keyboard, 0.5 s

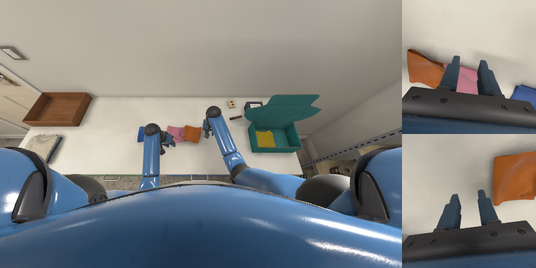R 57 775 404, -3 100 3, -99 -4 14, 33. L -191 800 330, 21 98 7, -98 21 1, 34. Base. Head 0 63. Camera 872, 0 89 45, 100 0 0

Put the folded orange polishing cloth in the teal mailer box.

B 26 70 0.0
